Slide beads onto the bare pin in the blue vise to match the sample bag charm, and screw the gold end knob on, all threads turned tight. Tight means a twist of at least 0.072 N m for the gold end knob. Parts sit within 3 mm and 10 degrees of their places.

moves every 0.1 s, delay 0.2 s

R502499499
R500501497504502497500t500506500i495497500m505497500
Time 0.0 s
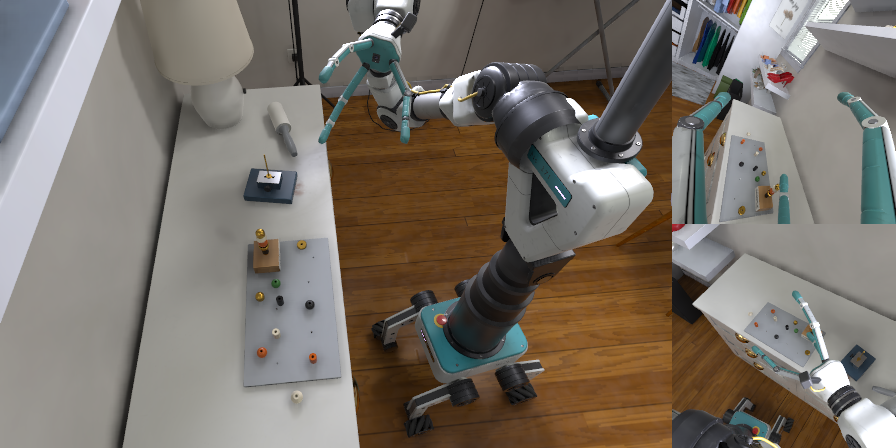C556 R506624381466519408406487532175t500404700i583548700m417548700e543694470

R498504493509505493500t500512500i490494500m510494500
R494510488513507489500t500511500i490494500m510494500
R490518484515508488500t500511500i491495500m509495500
R486525479516508487500t500511500i490495500m510495500
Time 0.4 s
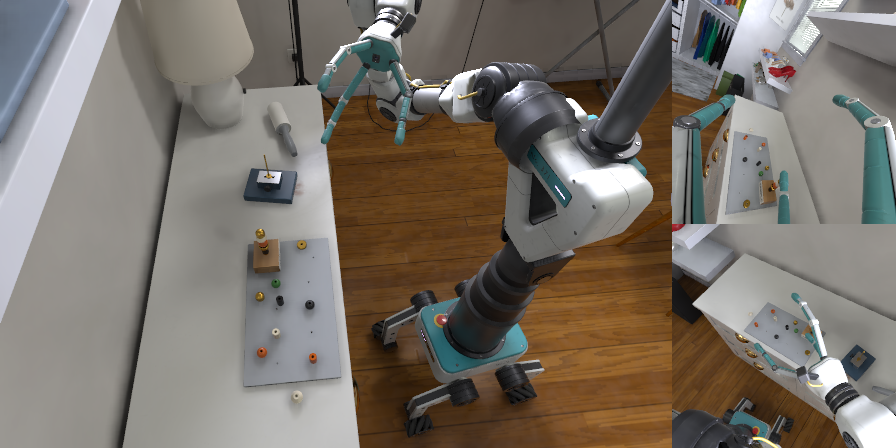C556 R505625380464526410407490534160t500414700i575543700m425543700e542690473

R483529477516509487500t500511500i491495500m509495500
R484528478514508489500t500511500i491495500m509495500
R487522482511506491500t500511500i491494500m509494500
R490517486508504493500t500511500i491494500m509494500
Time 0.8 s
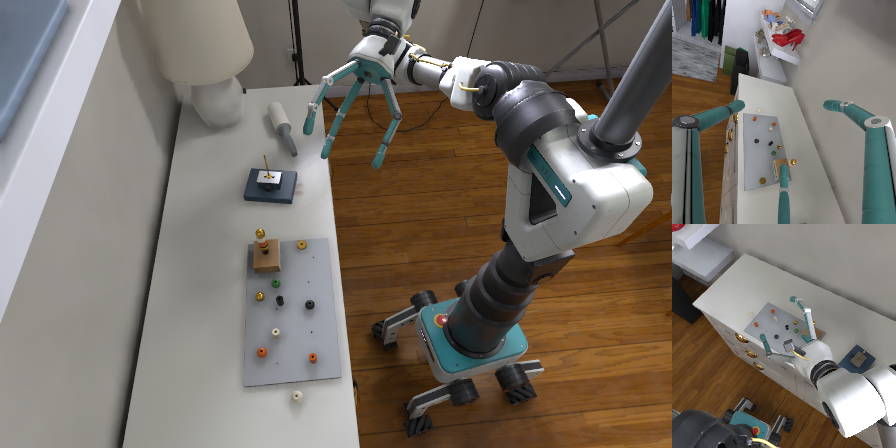C556 R499636374462549421410498543132t500428700i563536700m437536700e540670486

R492514487507504494500t500511500i490494500m510494500e499457509
R492514487507504495500t500511500i490495500m510495500e492469503
R491514486507504494500t500511500i490495500m510495500e475489488
R489516484508504493500t500512500i490494500m510494500e458510474
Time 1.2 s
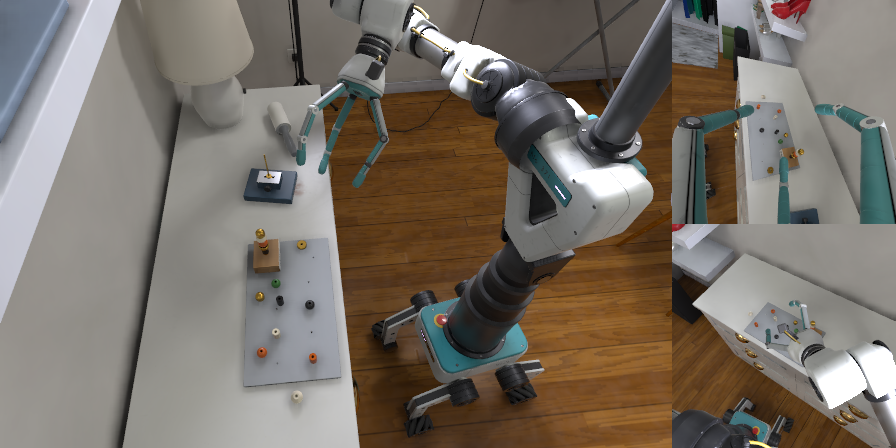C556 R495644370463560430412501548102t500444700i550529700m450529700e540649493

R488517483509505493500t500512500i490494500m510494500e453516466
R487521481511506492500t500512500i490494500m510494500
R485526478513507490500t500512500i489494500m511494500
R482531475515508488500t500513500i489494500m511494500
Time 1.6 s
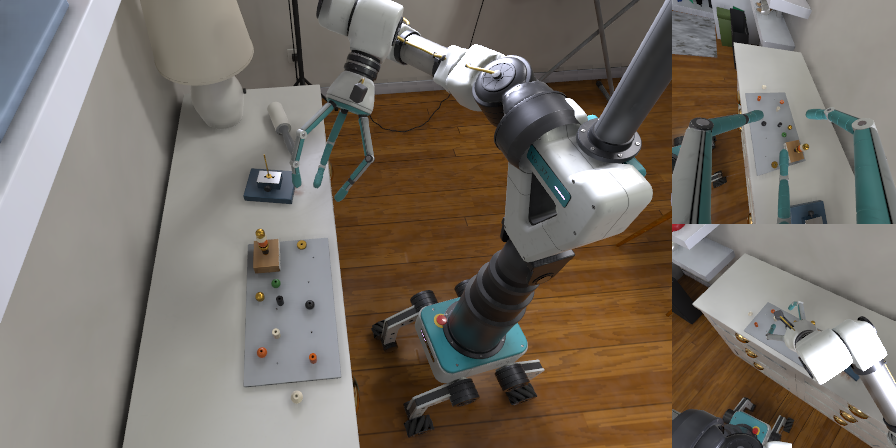C556 R491651366465570438415504553071t500460700i537521700m463521700e527649485

R480534473517508488500t500513500i489494500m511494500
R480534473517509488500t500506500i490494500m510494500
R481534474517509488500t500504500i495497500m505497500e467495453
R480535474516509487500t500503499i497498499m503498499e473486460
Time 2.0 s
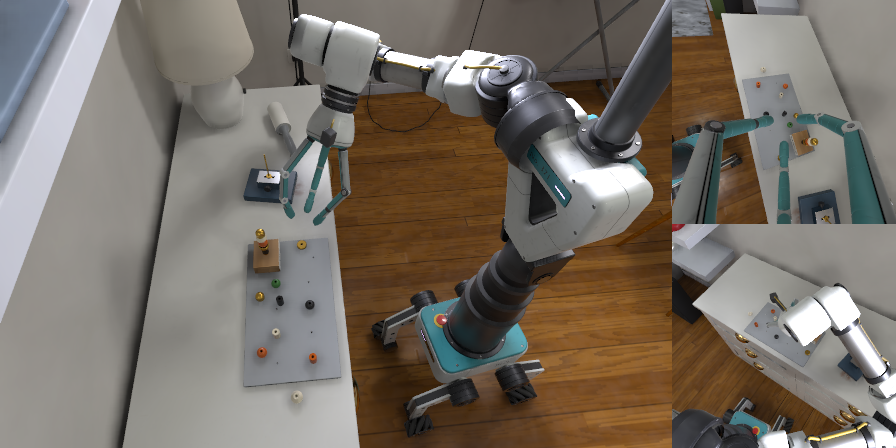C556 R484663358471584455421506561038t500477700i523514700m477514700e508652466

R479535475516509487500t500501500i499499500m501499500e477479464
R479536475516509488500e479477463
R480537475516508488500t500499500e481477462
R480538475516508488500e482478458
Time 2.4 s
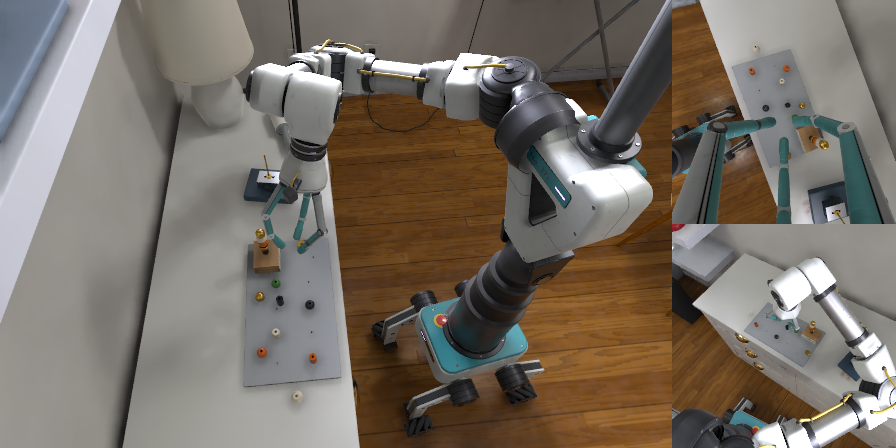C556 R477677351483595475429506570030t500479700i519511700m481511700e497648449

R480538476516509488500e484484454
R482538479513507490500e488489459
R486537483e494498474
R491531489
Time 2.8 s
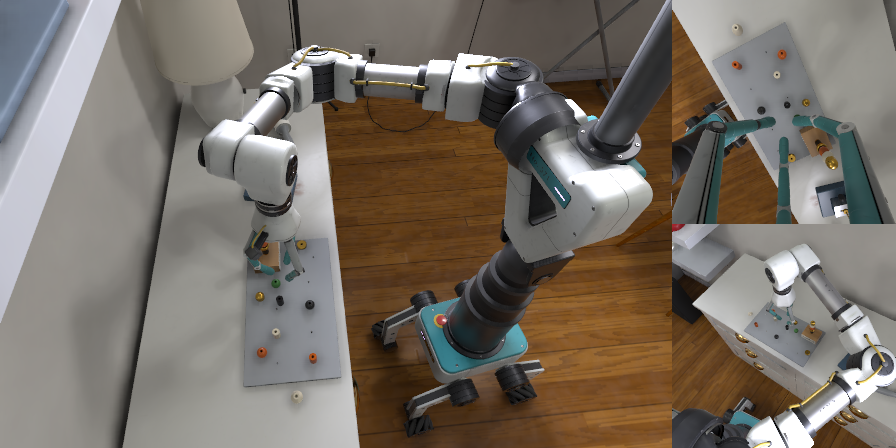C556 R470691344497600496437501578030t500478699i519511700m481511700e490640433

R495524494
R498515497
R500507498
hold
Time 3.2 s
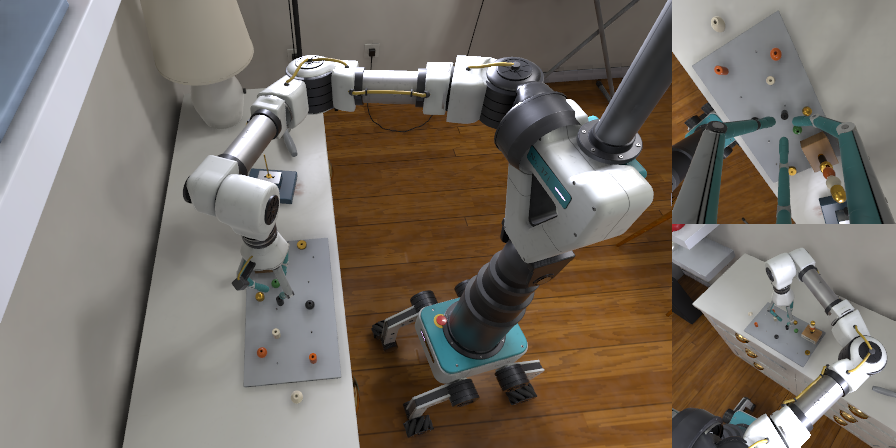C556 R467702340501600500439500579030t500478699i519511700m481511700e488640426

R502499499500501500500
hold
R501499499
hold
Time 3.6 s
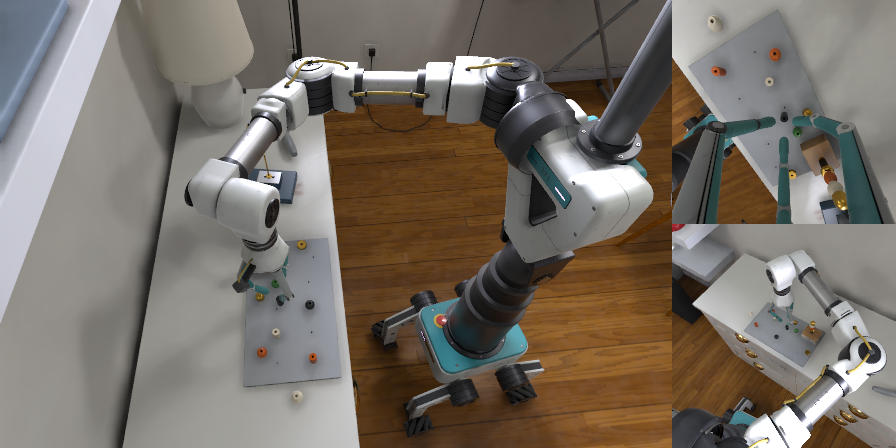C556 R467703340500600500439500579030t500478699i519511700m481511700e488641426

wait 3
R502498499
hold
hold
R502498499
hold
hold
R501509500t500501500i498499499m502499499
R501521500t500507498i491495497m509495497
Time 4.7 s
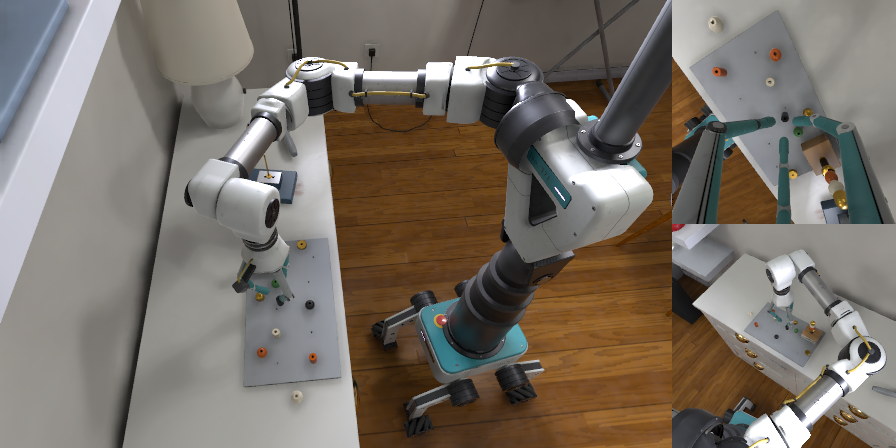C556 R467703340500600500440500580030t500478699i519511700m481511700e488641425

R501532500500500501500t500502500i498499500m502499500
R501534500t500504499i495497499m505497499
R502529500t500510497i488493496m512493496
R502521500t500499501i502501501m498501501
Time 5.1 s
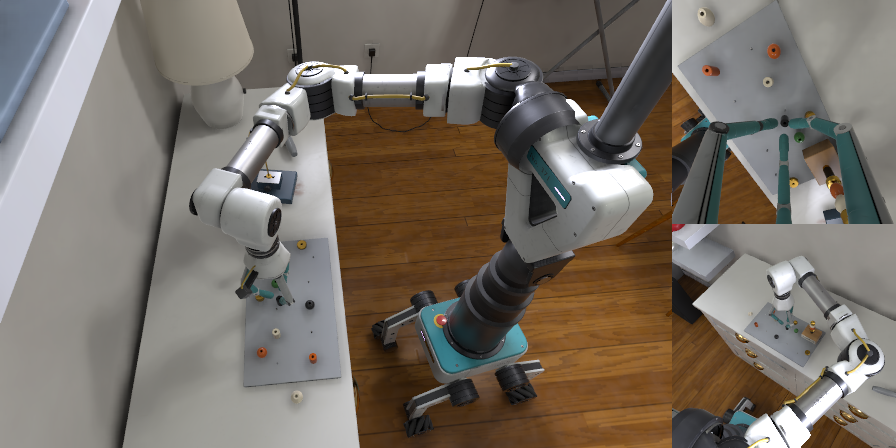C556 R467711340500600500440500580021t500482699i514508699m486508699e488644426

hold
R502509499t500493502i508506503m492505503
R500502499i503502501m497502501
Ri501501500
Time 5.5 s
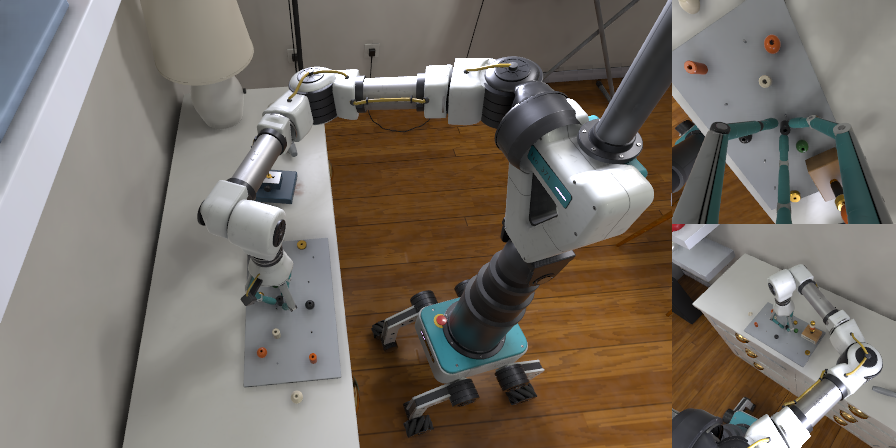C556 R467718340500600500439500580022t500482699i515508699m485508699e489648426

Rt500501500i499500500m501500500
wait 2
Rt500502500i498498500m503498500
Rt500504500i496497500m505497500
Rt500504500i496497500m505497500
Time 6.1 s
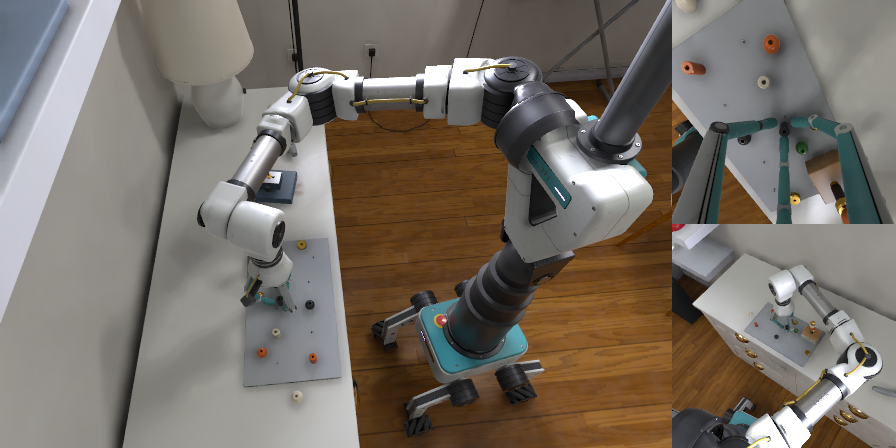C556 R467718340500600500440500580024t500482699i516509700m484510700e489648426

Rt500504500i495498500m505497500
Rt500504500i495498500m505497500
Rt500501500i499500499m501499499
Rt500503499i495497498m506496497
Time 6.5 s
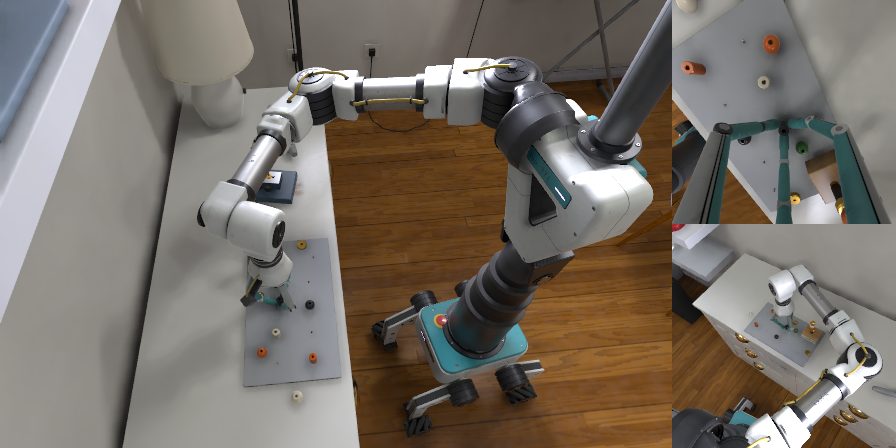C556 R467718340500600500440500580014t500486699i512506700m489507700e489648426

Rt500508497i489493495m512493495
R501498500t500511496i485491494m515491494
R502493500i486492494
R501485499
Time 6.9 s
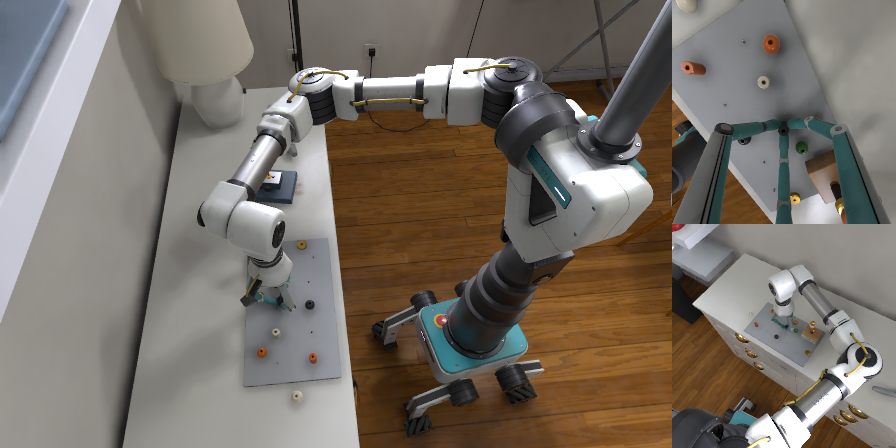C556 R467718340500600500440500580011t500488699i511506699m490506700e489648426

R501472499
R501459502i487493495
R500450511
R498446522
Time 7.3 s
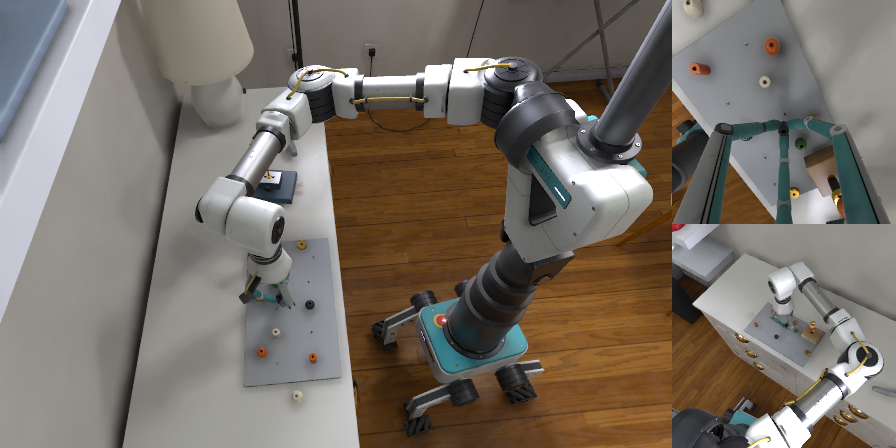C556 R467714340500600500440500580010t500488699i510505699m490506699e489646426

R495449535
R494453544
R493457549
R493459551e514472540
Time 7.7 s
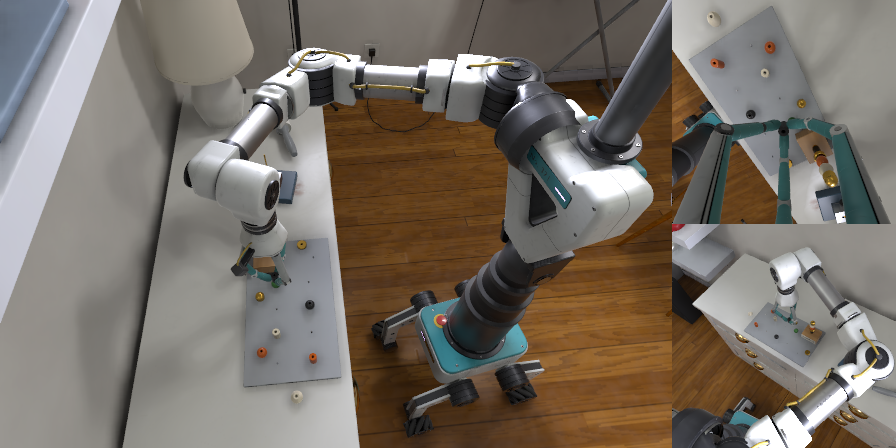C556 R466696347499600499440500580010t500488699i510505699m490506699e489638432

R493464553e517472541
R492470556
R492481560
R491491563
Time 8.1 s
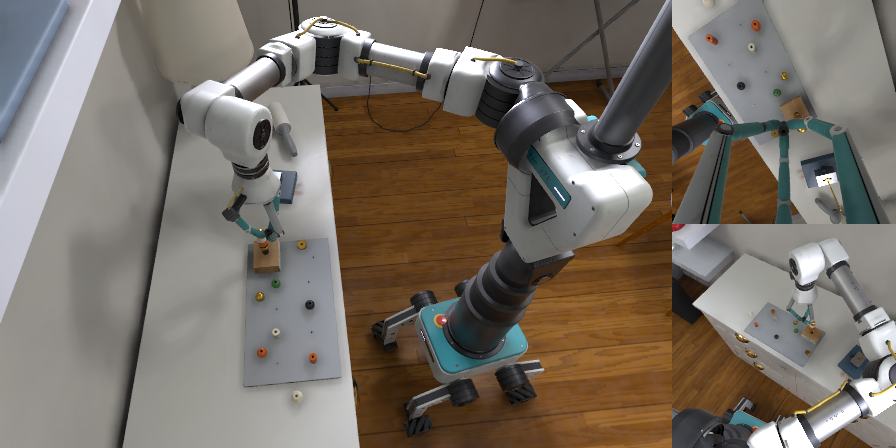C556 R463682365499600499439500580010t500488699i510505699m490506699e494630446

R491496564
R491498564
R491498564501500500500
R491499564
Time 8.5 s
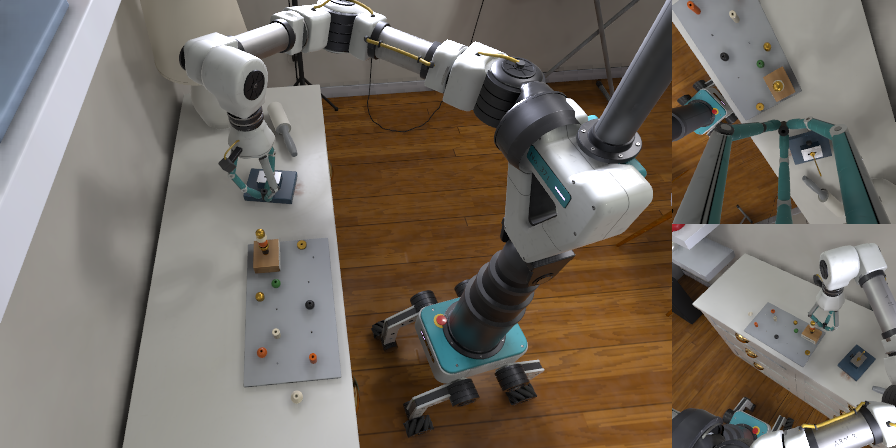C556 R460678387500600499439500580010t500488699i510505699m490506699e503628462

R492499563
R492499559
R494498549
R495498535
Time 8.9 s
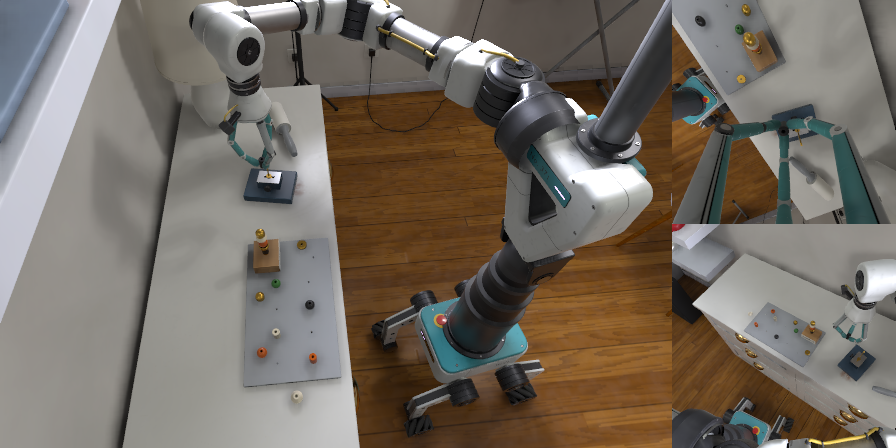C556 R456677410500600499439500580010t500488699i510505699m490506699e513629474

R498498519
R500499507
R501499501
hold
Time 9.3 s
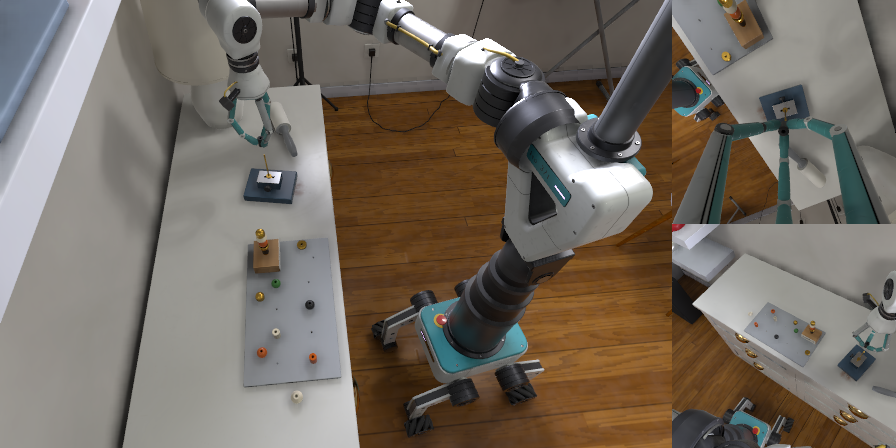C556 R454677424500600500439500580010t500488699i510505699m490506699e519630480

hold
hold
Ri486494495m514491494
hold
hold
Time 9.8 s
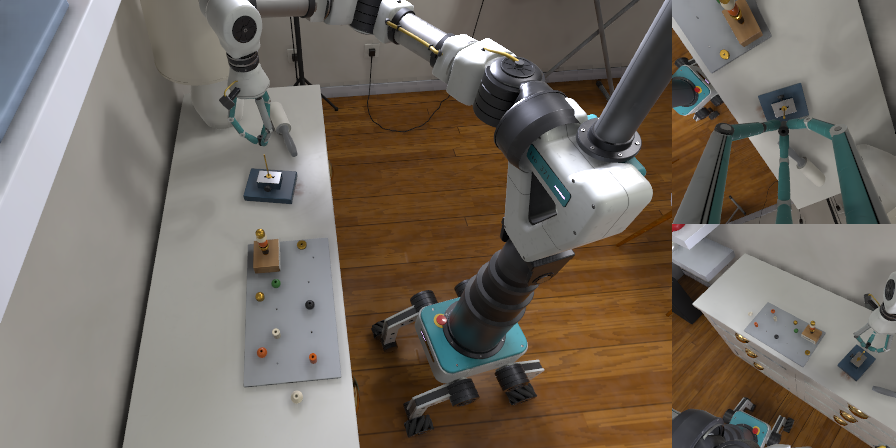C556 R454678425500600500439500580010t500488699i510505699m490506699e520630480

R501507500
R501517500
R501523501
R501523500
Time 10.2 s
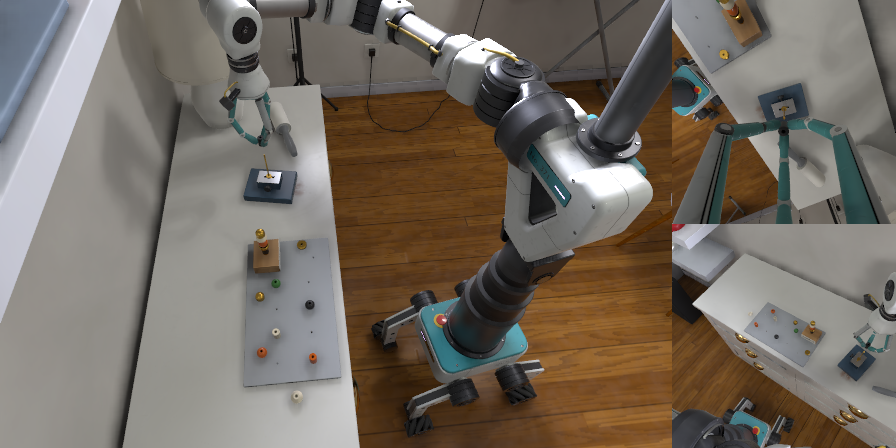C556 R454679425500600500439500580010t500488699i510506699m490506699e520630480

R501517500
R502513499i488492495
R502513499e502501502
R501516499
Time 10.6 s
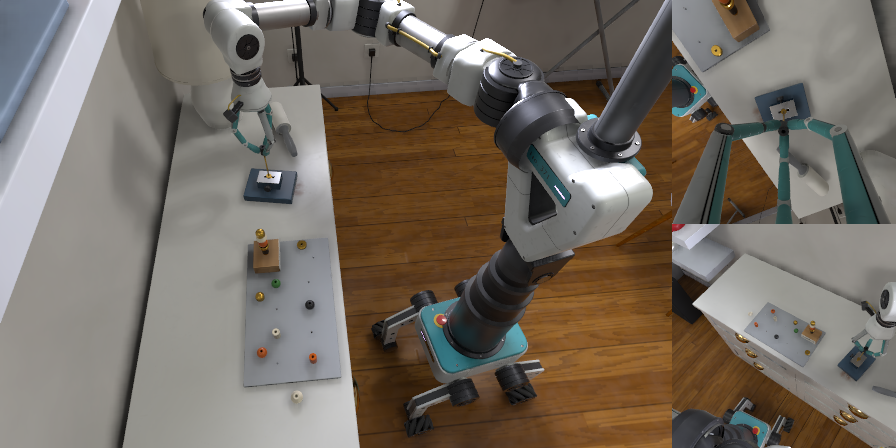C556 R454687425500600500439500580010t500488699i510506699m490506699e521632482

R501524500
R501531500
R502535500
R501535499
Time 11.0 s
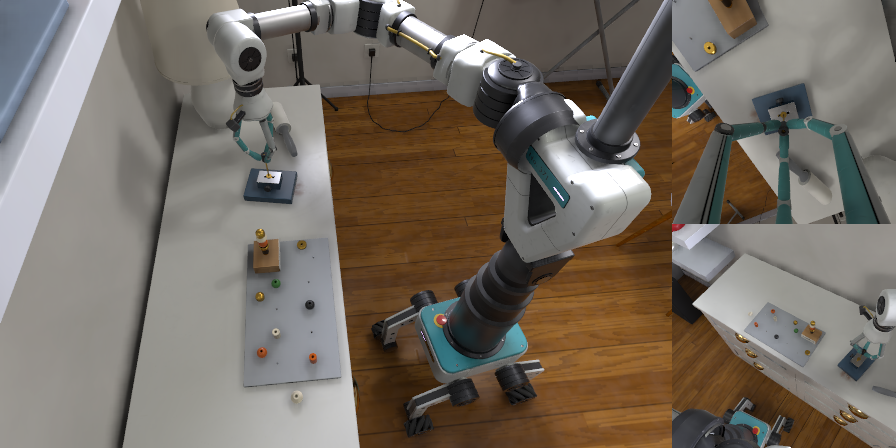C556 R454694425500600500439500580010t500488699i510505699m490506699e521633482

R502527499
R502518499
R501508499
R501503499
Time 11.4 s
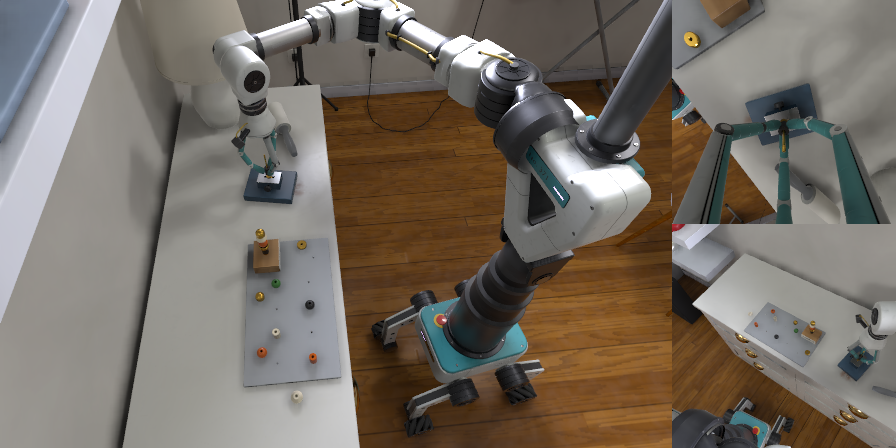C556 R454706425500600500439500580010t500488699i510505699m490506699e522636483

Rt500510496i487494495
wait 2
Rt500505499i493497498m507495498
Rt500500501i500499500m500500501
Rt500499500i501500500m499500500
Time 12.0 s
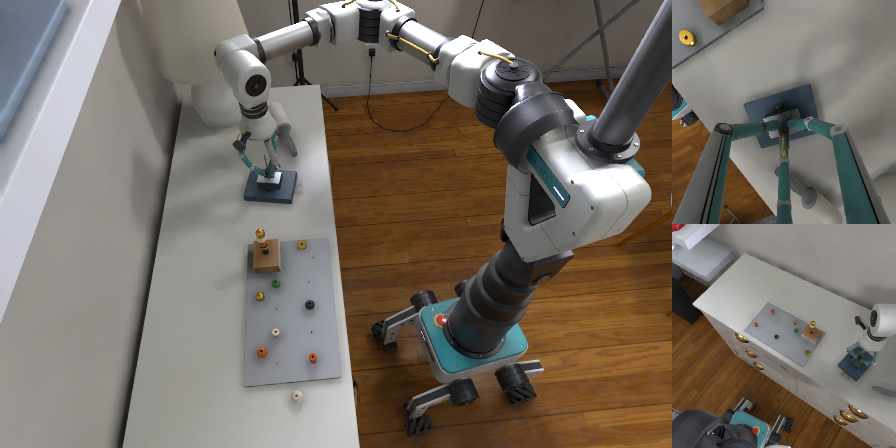C556 R454707425500600500439500580011t500488699i510506699m490506700e522637483

Rt500499500i501500500m499501500
Rt500498499i502501499m498501499
Rt500497500i502501500
Rt500491500i508504500m492504499
Rt500493501m493504500
Ri505503500
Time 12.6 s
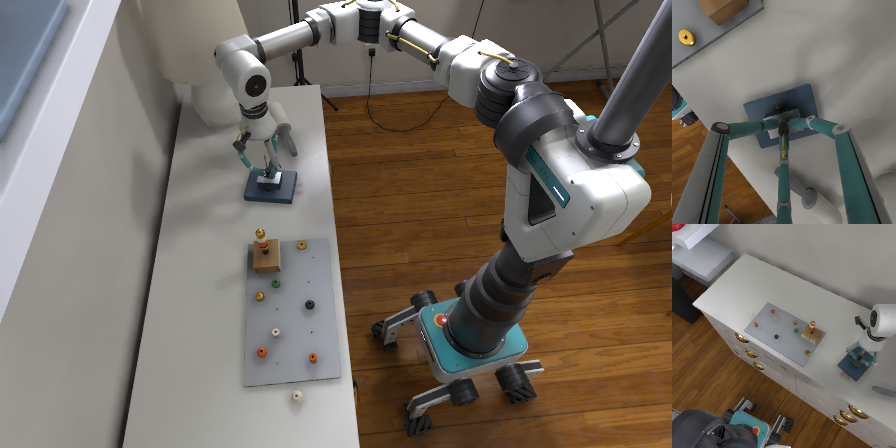C556 R454707425500600500439500580018t500484699i513507699m487508699e522637483

Rt500499500
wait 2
R501493500
R501484500
R501468499500502500500
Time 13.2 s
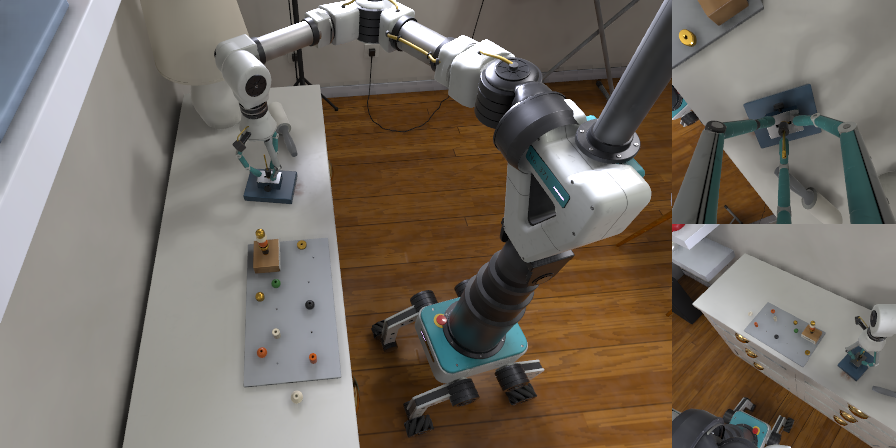C556 R454707425500600500439500580032t500478699i520511699m481511699e522637483

R501453499500506500500
R502442496500510500500
R505438493500512500500e492483493
R511448482500512500500e490485491
